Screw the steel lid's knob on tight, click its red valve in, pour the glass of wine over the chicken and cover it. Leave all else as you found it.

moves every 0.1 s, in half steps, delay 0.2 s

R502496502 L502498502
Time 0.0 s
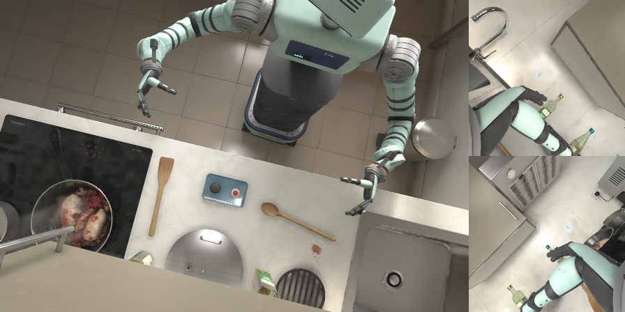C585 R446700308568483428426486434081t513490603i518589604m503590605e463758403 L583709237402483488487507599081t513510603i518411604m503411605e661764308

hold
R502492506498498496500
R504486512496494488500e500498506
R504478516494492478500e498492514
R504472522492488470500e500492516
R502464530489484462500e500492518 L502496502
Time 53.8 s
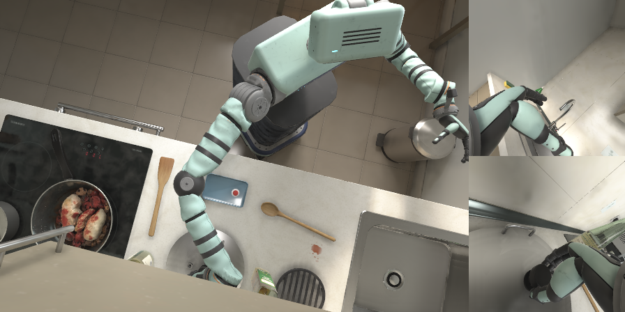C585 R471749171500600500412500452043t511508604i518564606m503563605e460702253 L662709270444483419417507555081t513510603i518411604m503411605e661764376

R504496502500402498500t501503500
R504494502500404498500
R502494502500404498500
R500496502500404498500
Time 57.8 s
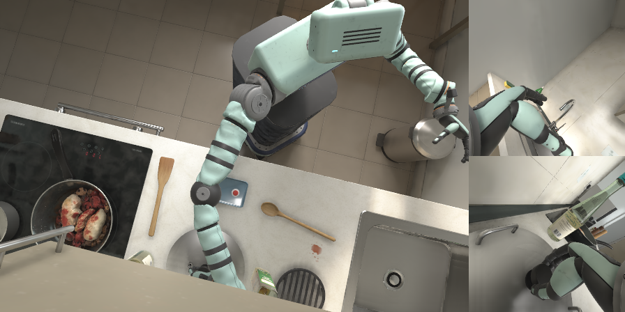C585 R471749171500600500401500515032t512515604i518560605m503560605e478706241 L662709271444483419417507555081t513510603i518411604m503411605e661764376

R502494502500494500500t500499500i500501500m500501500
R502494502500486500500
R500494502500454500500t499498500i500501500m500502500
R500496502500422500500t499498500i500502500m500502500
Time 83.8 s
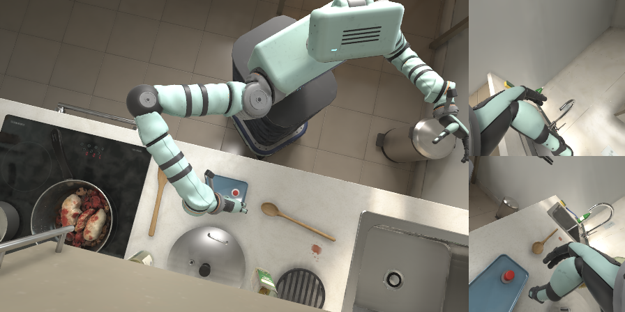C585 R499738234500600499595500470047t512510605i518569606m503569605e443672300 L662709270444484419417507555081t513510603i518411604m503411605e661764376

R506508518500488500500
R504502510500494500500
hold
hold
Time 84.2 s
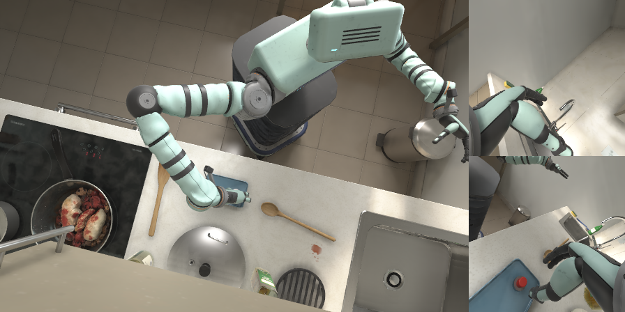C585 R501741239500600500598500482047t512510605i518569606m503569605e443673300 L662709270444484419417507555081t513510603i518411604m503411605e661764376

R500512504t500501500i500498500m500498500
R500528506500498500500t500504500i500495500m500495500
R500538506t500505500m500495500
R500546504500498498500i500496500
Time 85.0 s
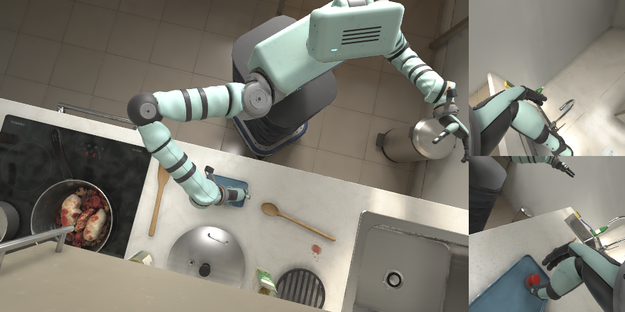C585 R501754240501600500599500484035t513516604i518563605m503563605e443675294 L662709270444484419417507555081t513510603i518411604m503411605e661764376

R500508504
hold
hold
R500496498t500503500i500496500m500497500
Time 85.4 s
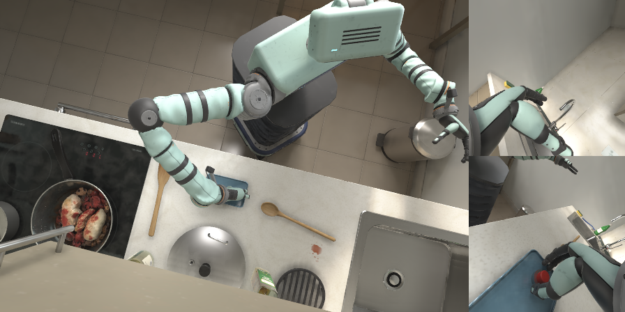C585 R501758240500600500599500484036t513515604i518564606m503563605e443676292 L662709270444484419417507555081t513510603i518411604m503411605e661764376

Rt500505500i500494500m500495500
R498498500i500494500m500495500
R498498500t500504500i500494500m500495500
Rt500504500i500494500m500495500
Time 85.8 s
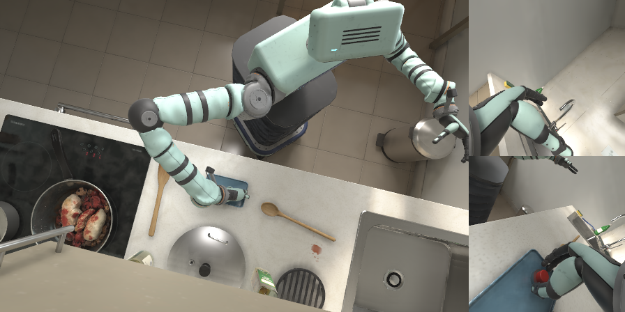C585 R501758239500600500599500484029t513518604i518559606m503560605e443676292 L662709270444484419417507555081t513510603i518411604m503411605e661764376

Rt500504500i500494500m500495500
Rt500504500m500495500
Rt500505500i500499499m500495500
Rt500505500m500495500
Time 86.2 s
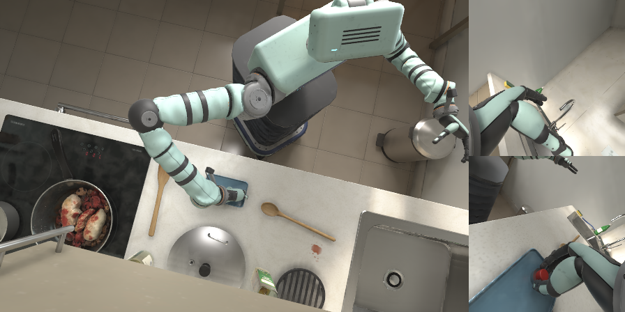C585 R501758239500600500599500484019t513522605i518553606m503554605e443676292 L662709270444484419417507555081t513510603i518411604m503411605e661764376

Rt500501499i500497499m500499499
Rt500506498i499494499m500497498
Rt501511497i499491498m501495498
R500498502t501514496i499491497m501494498
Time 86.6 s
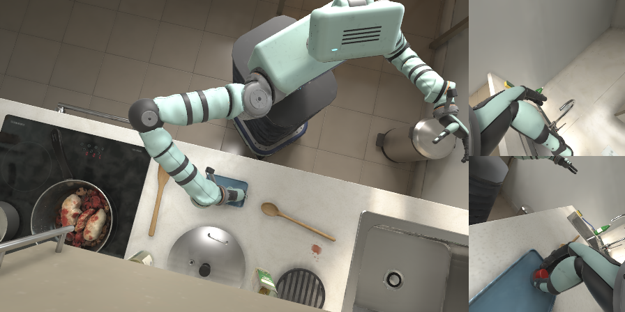C585 R501758239500600500599500484016t513524605i518552605m503553606e443676292 L663709270444483419417507555081t513510603i518411604m503411605e661764376

hold
R500488502t501512497i500492498m500495498
R500468502t501510497i500493498m500496498
R496448496500504500500
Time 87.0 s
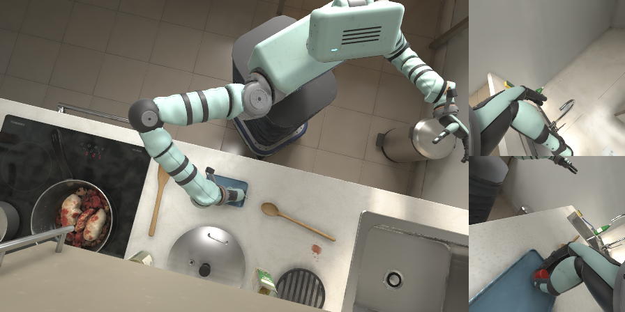C585 R501758239500600500599500484015t513524604i518550605m504552606e443676292 L662709270444484419417507555081t513510603i518411604m503411605e661764376

R490438484500512500500i499494498
R484444470500520500500
R475462454500530500500t501511497i499492497
R467472442500536500500t501512497i499491497m500497499
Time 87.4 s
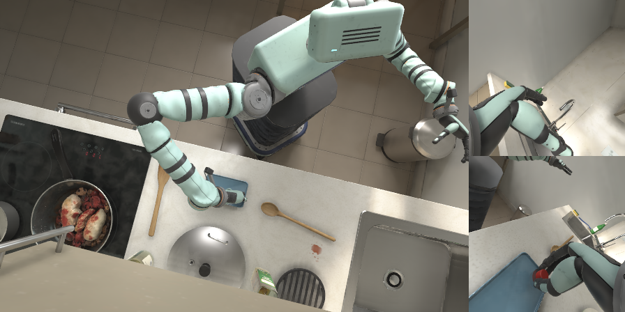C585 R499747236500600500597500477013t513525604i518550605m503551605e443674297 L662709270444483419417507555081t513510603i518411604m503411605e661764376

R463472439500536500500t501513497
R459468437498536500500
R457466435498536502500
R455466433498536502500t502512496
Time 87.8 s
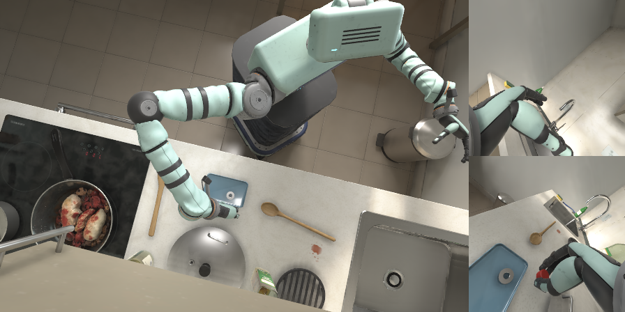C585 R492740223501600501588500453013t512525604i518550605m503551605e444672295 L662709270444484419417507555081t513510603i518411604m503411605e661764376

R453468431498538500500
R453470431498538500500
R451472431498536502500
R447480427498536502500
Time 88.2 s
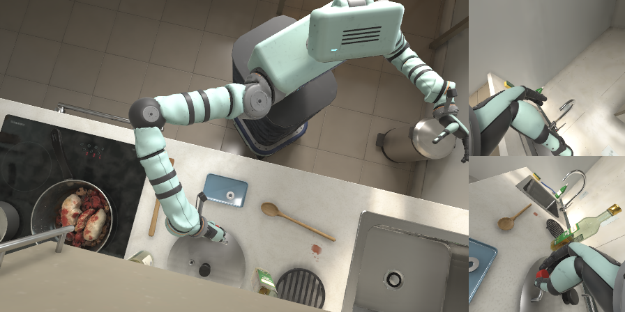C585 R482733207501600501571500430013t513526604i517550605m503551605e446672289 L662709270444484418417507555081t513510603i518411604m503411605e661764376

R445488425498538502500
R445502425498536502500
R443520427498534502500
R451536441498528502500
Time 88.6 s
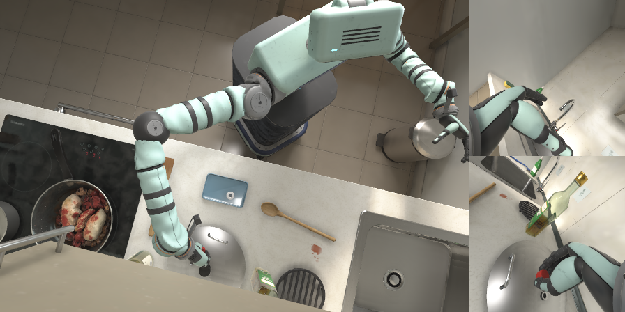C585 R470730190501600501549501413013t513526604i517550605m503551605e449675279 L662709270444484418417507555081t513510603i518411604m503411605e661764376

R469548462498518502500
R484546482498510504500
R494536496
R498524502t501510497
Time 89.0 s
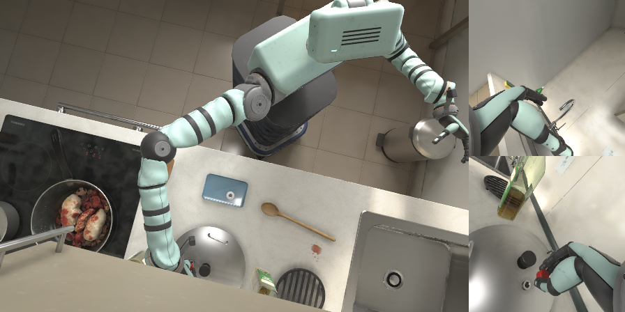C585 R461739178501600501533501406013t513526604i517550605m503551605e451680270 L662709270444484418417507555081t513510603i518411604m503411605e661764376

R500508504498500500500t500508498i500493497m501498499
hold
Rm500498500
Rt501509498
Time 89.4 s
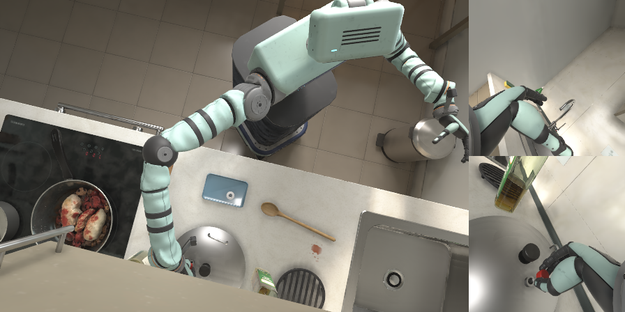C585 R461744178500600500532500405013t512525604i518550605m503551605e451681270 L662709270444484419417507555081t513510603i518411604m503411605e661764376

hold
hold
R502506504t502513496i499491497m500497498
R502516504
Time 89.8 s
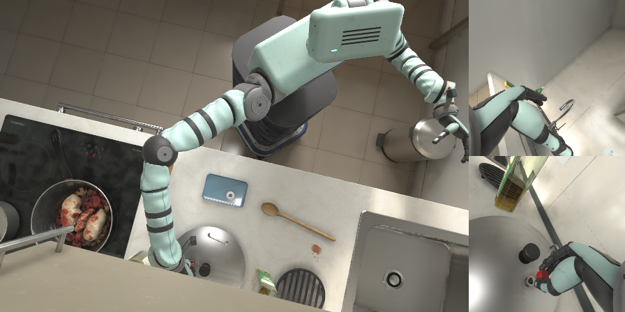C585 R461744178500600500532500405013t512525604i518550605m503551606e451681270 L662709270444484419417507555081t513510603i518411604m503411605e661764376

R500516504t503515496i499490497m501496499
R500512502
hold
hold
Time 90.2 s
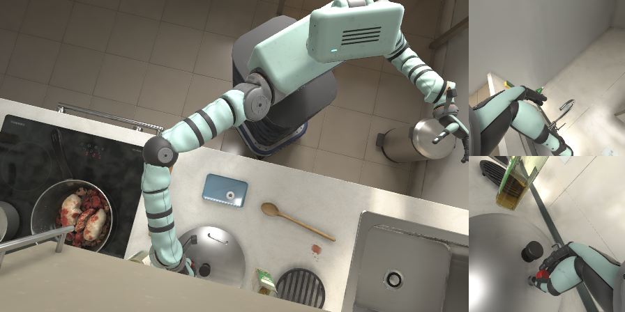C585 R461748178500600500532500405012t512526604i518550605m503551605e451682269 L662709270444484419417507555081t513510603i518411604m503411605e661764376

hold
hold
hold
hold
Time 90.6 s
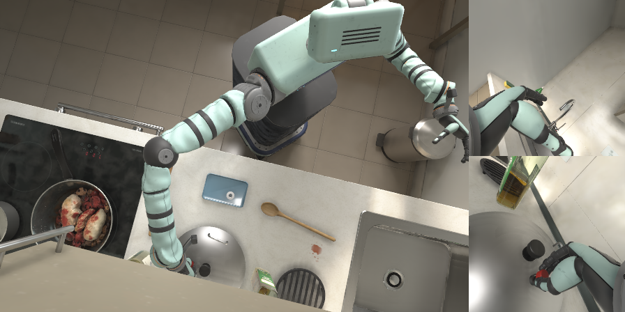C585 R461748178500600500532500405012t513526605i518550605m504551606e451682269 L662709270444484419417507555081t513510603i518411604m503411605e661764376

hold
R502498504
R502502504
R500506502
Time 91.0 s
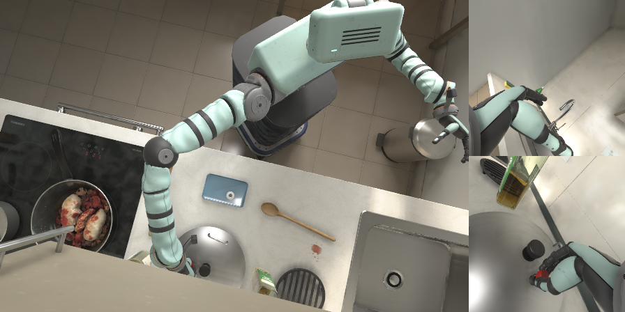C585 R461748178500600500532500405012t513526605i518550605m504551606e451682269 L662709270444484419417507555081t513510603i518411604m503411605e661764376

R500508502
R500508502
R500508504t502514495i499488496m500495498
R500510504t502516494i499487495m500494498
